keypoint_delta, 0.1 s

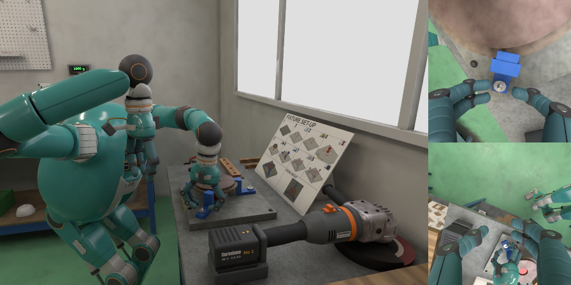R -170 235 601, 0 100 0, -64 0 77, 37, tips 0 -28 145, 12 27 146, -12 27 146. L -42 404 731, -11 99 2, 95 11 -30, 31, tips 0 27 131, 12 -21 131, -12 -21 131. Base. Camera 455, 0 26 97, 100 1 0

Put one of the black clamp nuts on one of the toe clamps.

R500500500497499504503499497t500501500i500500500m500499500 L500470500496500501504500499t500496499i500500500m500500500 B500500500
